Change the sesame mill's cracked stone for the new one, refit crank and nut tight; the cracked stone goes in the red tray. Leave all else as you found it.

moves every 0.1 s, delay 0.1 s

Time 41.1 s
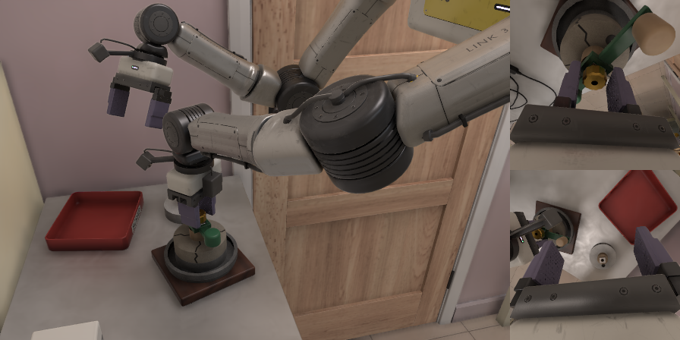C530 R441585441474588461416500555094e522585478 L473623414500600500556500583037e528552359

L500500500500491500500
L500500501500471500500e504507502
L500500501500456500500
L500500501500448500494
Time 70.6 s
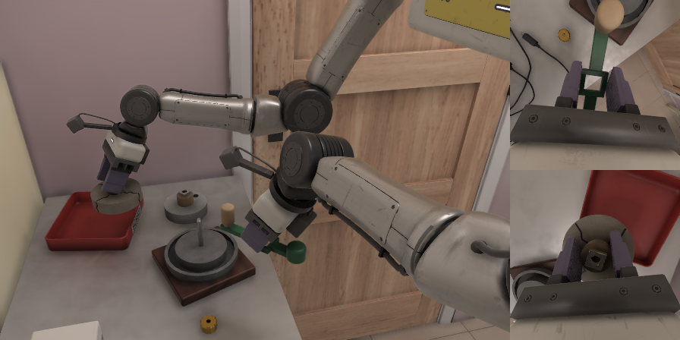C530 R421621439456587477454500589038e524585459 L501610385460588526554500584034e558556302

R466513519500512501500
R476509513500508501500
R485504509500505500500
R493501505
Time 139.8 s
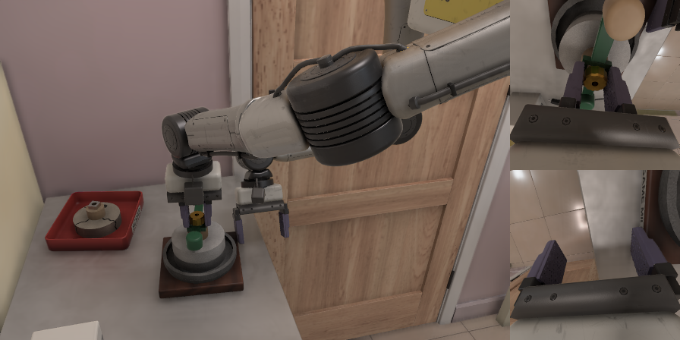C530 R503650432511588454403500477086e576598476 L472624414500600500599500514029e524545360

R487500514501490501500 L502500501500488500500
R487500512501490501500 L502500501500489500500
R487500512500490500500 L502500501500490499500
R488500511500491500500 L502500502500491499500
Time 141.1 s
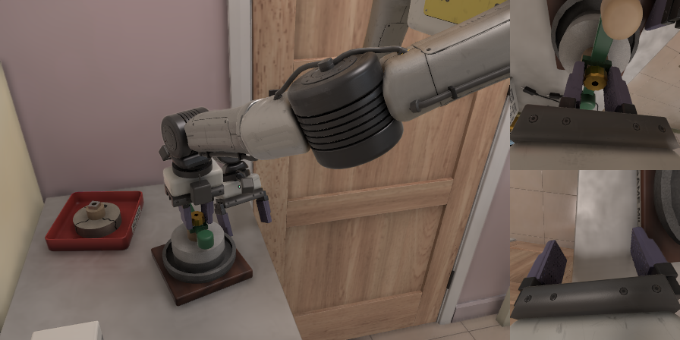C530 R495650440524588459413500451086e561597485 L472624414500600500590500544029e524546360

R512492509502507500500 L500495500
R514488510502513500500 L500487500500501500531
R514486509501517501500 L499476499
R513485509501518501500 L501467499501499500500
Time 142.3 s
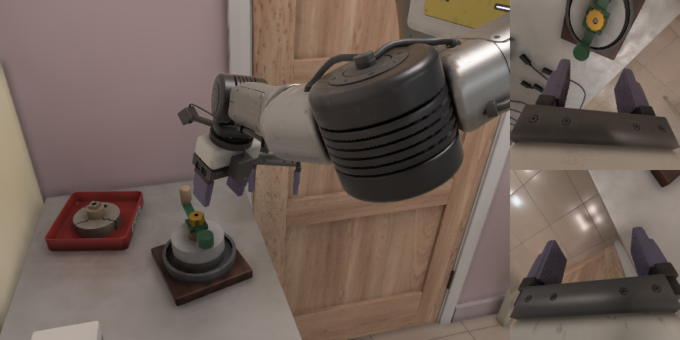C530 R510633452494589454401500514086e593595482 L485604405475596509575513565060e526536330

R502497502 L520492487508489509500
R500499501500501500500 L517493489507491508500
L513495491505494506500
L508497495504496504500
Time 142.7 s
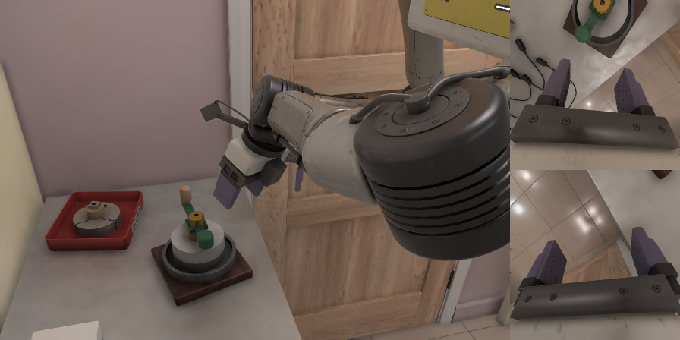C530 R511631453491588454402500519086e596594481 L493600400462591514563514577060e533539318

R500500500 L503499498
L501500499
hold
hold
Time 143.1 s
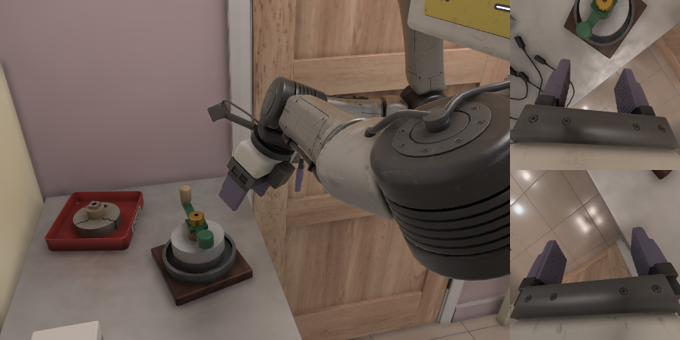C530 R511631453491588454402500519086e596594481 L494600399459590516560514579060e536541315

hold
hold
hold
hold
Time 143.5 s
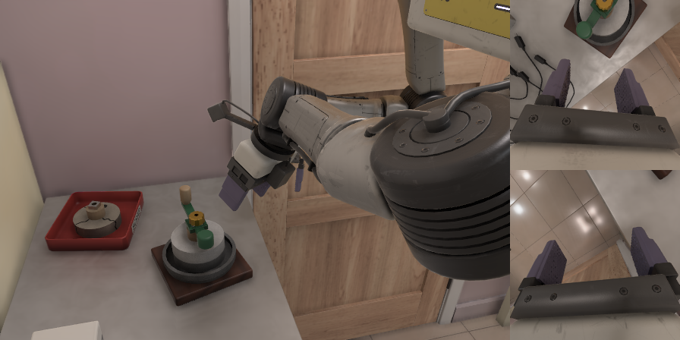C530 R511631453491588454402500519086e596594481 L494600399459590516560514578060e536541315

hold
hold
hold
hold
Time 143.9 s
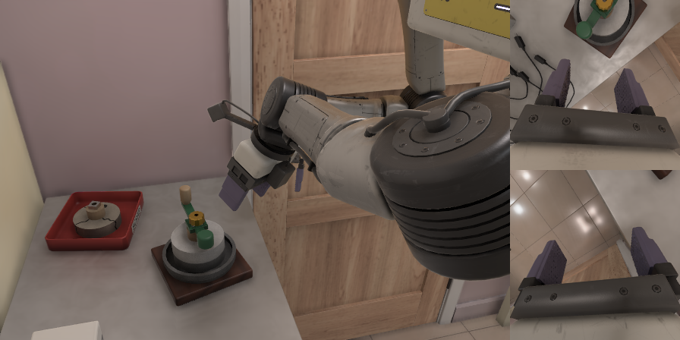C530 R511631453491588454402500519086e596594481 L494600399459590516561514578060e536541315

done
